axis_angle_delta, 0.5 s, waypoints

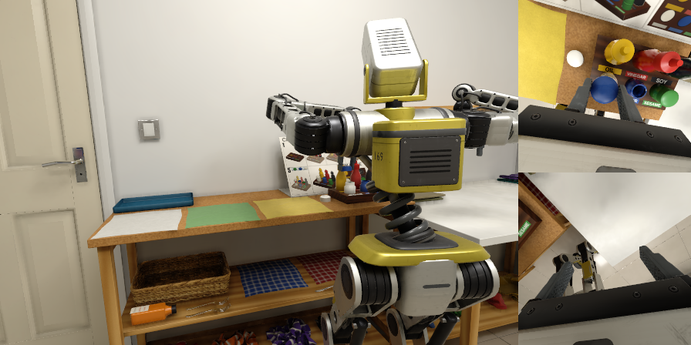R 260 -360 193, 0 0 -100, -26 -97 0, 110. L 401 4 140, 20 4 -98, 20 -98 0, 42. Base. Camera -730 395 301, 99 -3 -15, -4 -100 -4

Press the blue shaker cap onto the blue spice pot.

right position: 0.0 0.0 0.0
left position: 1.3 -7.8 -2.1; rotation: -0.99 -0.11 0.05 0.2; gripper: 3.2
base: 0.0 0.0 0.0
